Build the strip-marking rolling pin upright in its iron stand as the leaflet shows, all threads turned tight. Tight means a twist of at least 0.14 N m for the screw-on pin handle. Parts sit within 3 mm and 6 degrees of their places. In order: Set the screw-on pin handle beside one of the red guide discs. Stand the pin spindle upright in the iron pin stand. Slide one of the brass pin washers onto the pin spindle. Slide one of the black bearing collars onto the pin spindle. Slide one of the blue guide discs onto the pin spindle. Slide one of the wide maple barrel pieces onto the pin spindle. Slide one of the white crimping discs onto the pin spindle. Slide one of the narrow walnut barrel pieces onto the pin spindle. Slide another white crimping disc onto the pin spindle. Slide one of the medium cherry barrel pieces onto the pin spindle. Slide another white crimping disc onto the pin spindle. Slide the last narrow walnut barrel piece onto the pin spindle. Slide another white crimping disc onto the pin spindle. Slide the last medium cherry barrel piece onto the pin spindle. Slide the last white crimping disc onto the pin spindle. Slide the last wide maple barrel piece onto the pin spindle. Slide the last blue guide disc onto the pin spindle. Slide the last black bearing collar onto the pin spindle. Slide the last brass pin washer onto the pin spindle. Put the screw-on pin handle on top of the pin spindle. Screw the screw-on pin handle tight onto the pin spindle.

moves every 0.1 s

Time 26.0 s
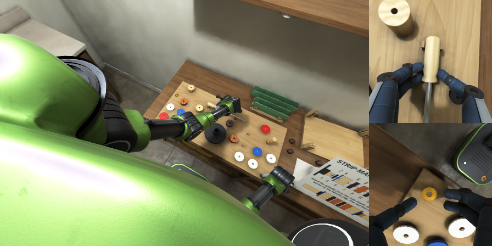C566 R626720261500600500402500481042t500469631i512529631m488528631e539652207 L557717378463591520548500588024t500521646i512480647m488479647e503635304

Rt500504499i500497500m500498499 Lt500473486i500519492m500519492
Rt500507495i500496498m500495497 Lt500471485i500522491m500523491
Rt500499501i500500501m500500501 L499492499t500473486i500523490m500523490
Rt500499501m500500501 L499479498501500499500
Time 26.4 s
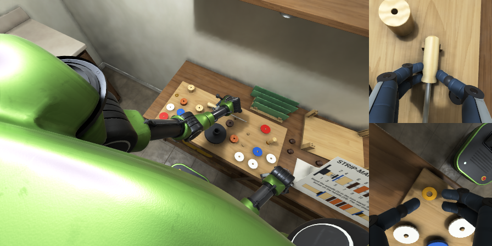C566 R626720261500600500402500481034t500475628i512526630m488525629e539652207 L556717378463591520548500588021t500518644i512480646m488480646e503635304

L498469494501498495500i500523491
L496465488500494488500
L494467482500491483500
L494473479500489479500
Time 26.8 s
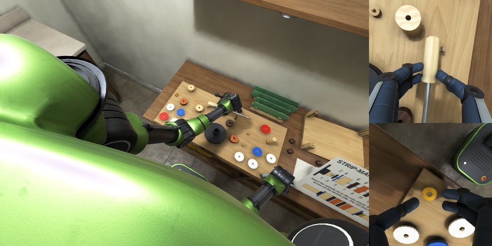C566 R626720261500600500402500481036t500473629i512527631m488526631e539652207 L556706374474595519542493591021t500518644i512480646m488480646e495641298

L494477477501489478500
L494480477500489478500
L494482477500489478500
L495482477500488477500
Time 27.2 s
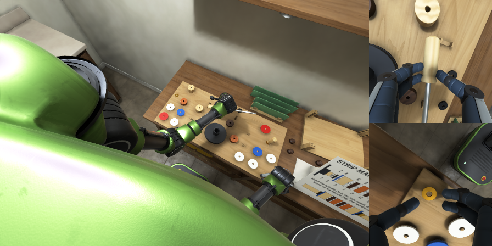C566 R626720261500600500402500481036t500473629i512527631m488526631e540652207 L555700367496598518527484595021t500517644i512480646m488480646e484648290

L494483477501488477500
L495483477501488477500
L494483477500489478500
L495483477500489478500
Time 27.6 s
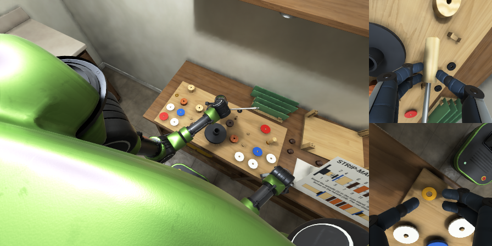C566 R626720261500600500402500481036t500473629i512527631m488526631e540652207 L554695360519596520509478597021t500517644i512480646m488480646e474651282

L494483476500489478500
L494483476500488477500t500474488m500524490
L494483476500488477500
L495484476501488477500
